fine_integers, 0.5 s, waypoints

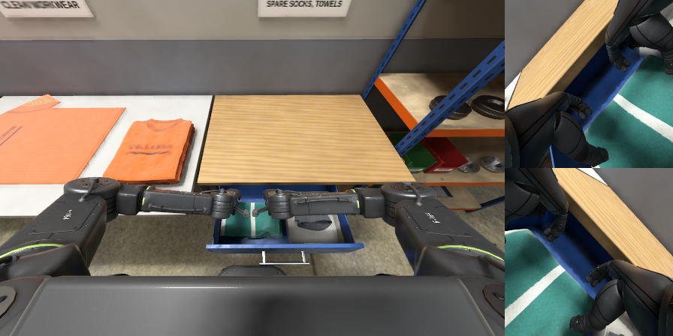R 393 -65 753, -10 -1 -99, 99 11 -11, 58, tips 12 4 104, 20 74 105, 5 74 105, -8 34 55, -18 33 50. L 394 69 752, -10 2 -99, -98 18 10, 58, tips 13 -4 104, 20 -74 105, 5 -75 106, -8 -34 56, -18 -33 50. Base. Head 0 55. Camera 126 0 1404, 57 0 -82, 0 -100 0
39331,-6505,75265,-20510,-22850,1243,5752,1239,433,10435,1978,7444,10525,547,7446,10533,-842,3380,5537,-1814,3331,5007,39382,6861,75238,19727,-23605,-1291,5788,1287,-421,10432,2007,-7450,10548,511,-7489,10561,-799,-3358,5570,-1811,-3314,4983,0,0,0,-3,9600

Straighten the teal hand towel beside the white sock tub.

39443,-6354,75119,-20533,-22831,1177,5748,1243,444,10436,1979,7426,10526,549,7429,10531,-845,3423,5506,-1757,3339,4936,39401,6892,75090,19755,-23568,-1261,5782,1293,-428,10434,2005,-7467,10547,507,-7507,10563,-801,-3351,5571,-1786,-3323,4957,4,20,0,-31,9594
